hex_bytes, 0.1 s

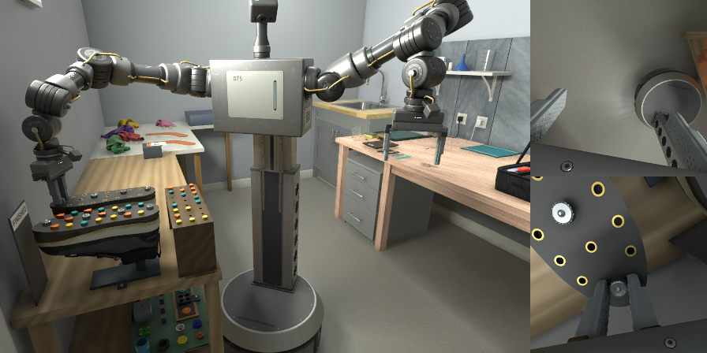R -597 370 850, 0 100 0, 1 0 -100, 21. L 373 242 792, 0 100 0, -95 0 33, 110. Base. Camera 569, 0 34 94, 100 1 0

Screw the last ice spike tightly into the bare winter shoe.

8008008008027FF99AEFF800800800800800800000800800800
